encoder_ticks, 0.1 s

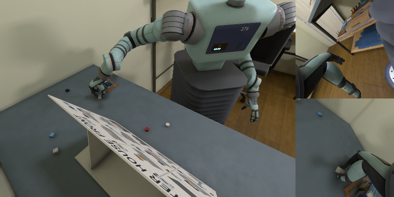R joints -44 39 49 130 66 -113 120, 124 -612 813, 0 0 -100, -15 -99 0, 6, tips 12 26 104, 13 52 106, 6 37 62. L joints -42 14 -13 120 5 -33 20, 174 250 571, -1 0 -100, -100 0 1, 81, tips 13 10 103, 18 -89 104, 3 -90 105. Torso joints 176. Base. Camera 692 -418 1286, -73 6 -68, 12 99 -4
1542,2489,2604,3527,2797,768,3410,6,12,26,104,13,52,106,6,37,62,1568,2207,1902,3411,2108,1675,2281,81,13,10,103,18,-89,104,3,-90,105,176,0,0,2048

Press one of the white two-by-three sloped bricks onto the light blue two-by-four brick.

1542,2489,2604,3527,2796,768,3410,0,14,38,100,15,39,101,6,37,59,1568,2207,1902,3411,2108,1675,2281,81,13,10,103,18,-89,104,3,-90,105,176,0,0,2048
